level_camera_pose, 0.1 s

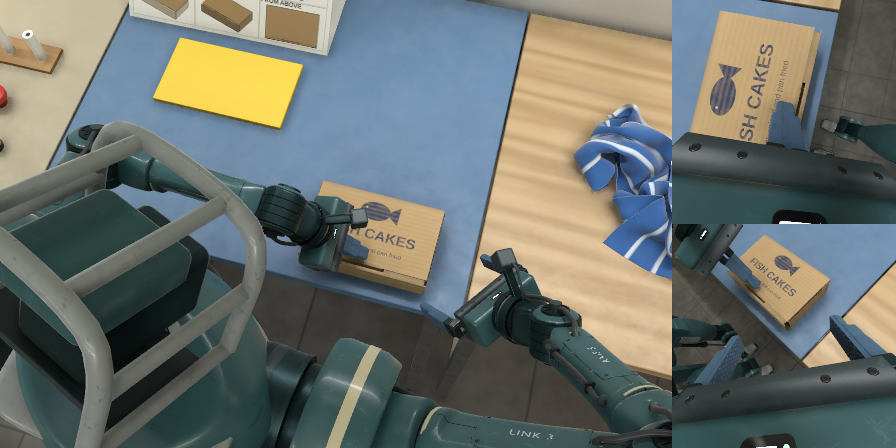R 153 1032 353, -44 71 55, 78 0 62, 110. L 7 1119 444, 54 84 2, -25 18 -95, 0. Base. Camera 1184, -3 91 40, 100 3 0
R538758338456571555578500562110 L502780361554584502475518405000 B500500500

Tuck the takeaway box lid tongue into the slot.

R539758338456571555578500562110 L501780361553585502475517405000
